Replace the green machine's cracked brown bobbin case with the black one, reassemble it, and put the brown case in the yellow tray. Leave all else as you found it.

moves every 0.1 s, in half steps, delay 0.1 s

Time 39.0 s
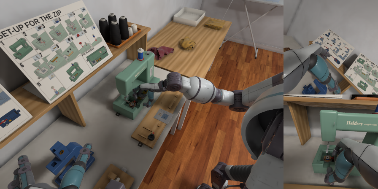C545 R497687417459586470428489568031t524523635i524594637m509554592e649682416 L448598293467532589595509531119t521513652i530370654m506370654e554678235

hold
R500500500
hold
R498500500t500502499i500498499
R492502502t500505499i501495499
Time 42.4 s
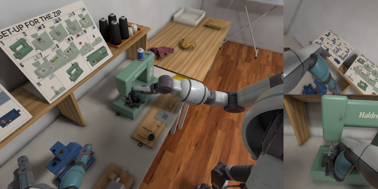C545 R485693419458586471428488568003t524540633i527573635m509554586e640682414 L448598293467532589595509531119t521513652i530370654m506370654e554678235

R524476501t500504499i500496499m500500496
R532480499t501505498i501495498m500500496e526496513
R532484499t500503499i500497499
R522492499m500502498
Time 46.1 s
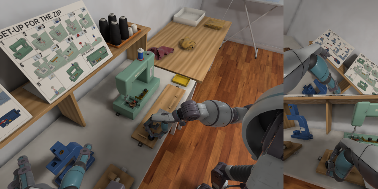C545 R514700368465586462416489553003t525540633i527573636m509555581e665691396 L448598293467532589595509531119t521513652i530370654m506370654e555678235

R500510498
R500518498
R500520498
R500514498
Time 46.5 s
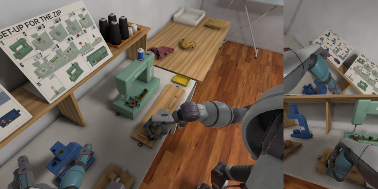C545 R514703368465586462416489553003t525540633i527573636m509555581e666691395 L448598293467532589595509531119t521513652i530370654m506370654e555678235

R500508498
R500504500
hold
hold
R500502500
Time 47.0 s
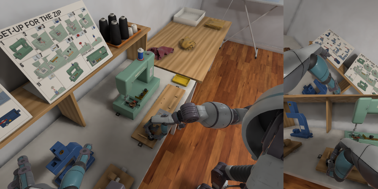C545 R514704368465586462416489553003t525540633i527573636m509555581e667691395 L448598293467532589595509531119t521513652i530370654m506370654e555678235

R500504500
R500506500
hold
Rt500504499
R500504500t500505499i500496498m500501499
Rt501506499i501495498m500501498
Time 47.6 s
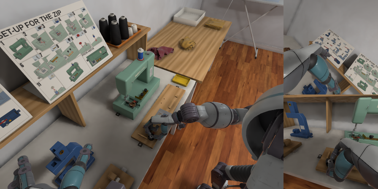C545 R514704368465586462416489553003t525540632i527573635m509555581e667691395 L448598293467532589595509531119t521513652i530370654m506370654e555678235

Rt501504499i501496499
Rt500501499i500498499m500499500
Rt500499500i500500499m500499502
Ri500501500
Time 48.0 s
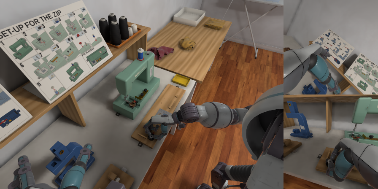C545 R514704368465586462416489553003t525540633i527573635m509555580e667691395 L448598293467532589595509531119t521513652i530370654m506370654e555678235

Rt500498500m500500501
Ri500502500
Rt499495500i499504500
Rt499491502i499508500m500500503
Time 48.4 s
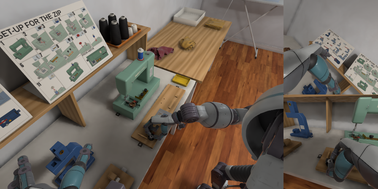C545 R514705368465586462416489553005t526539632i527575635m509555581e667691395 L448598293467532589595509531119t521513652i530370654m506370654e555678235

Rt499489503i499508500m500500507
Rt498490502i499505500m500500508
Rt498493501m500500507
hold
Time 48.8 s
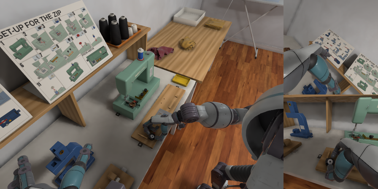C545 R514704368465586462416489553020t524528633i526583635m509555589e667691395 L448598293467532589595509531119t521513652i530370654m506370654e555678235

Rt500502500m500500503
R500496500t500505500
R500492500t501506500
R496476504
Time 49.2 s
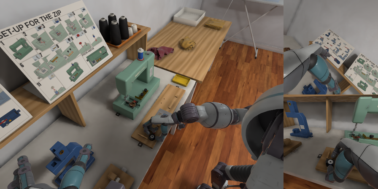C545 R514704368465586462416489553018t524530634i526583635m509554593e667691395 L448598293467532589595509531119t521513652i530370654m506370654e554678235

R494460510e481494519
R491454516
R491462516
R494480510
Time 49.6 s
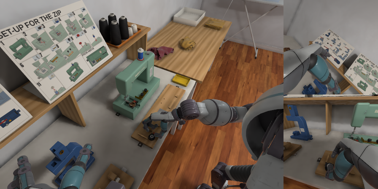C545 R513697370465586463416489553015t524533634i526583635m509554593e663690398 L448598293467532589595509531119t521513652i530370654m506370654e555678235

R498492502
hold
hold
hold
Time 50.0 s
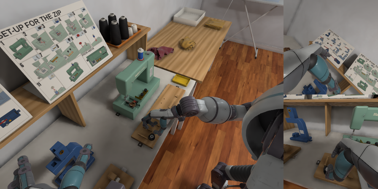C545 R512695371465586462416489553015t524533634i526583635m509554593e662690399 L448598293467532589595509531119t521513652i530370654m506370654e555678235

Rt500497505i499505507
Rt500485515i497519517
Rt499469519i496535517
Rt499465513i498533509
Rt499471503i500524500
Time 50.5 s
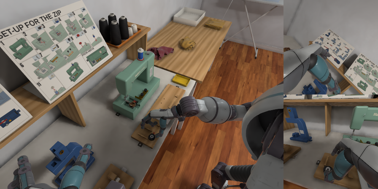C545 R512695371465586462416489553064t524503654i521619655m509554593e662690399 L448598293467532589595509531119t521513652i530370654m506370654e555678235

Rt498485498
Rt498493498
hold
R500500502500502500500t499505501i499498501
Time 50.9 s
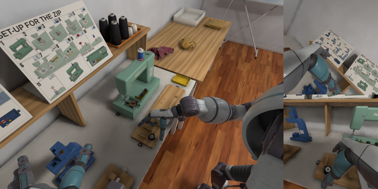C545 R512695371465586462416489553085t522487652i522630653m509554593e662690399 L448598293467532589595509531119t521513652i530370654m506370654e555678235

R498496510500508498500t500510501i500495501
R497494518500516496500t500512501i500492502
R497490524500522494500t500511500i500492501
R497492526500524494500t500510500i500494499
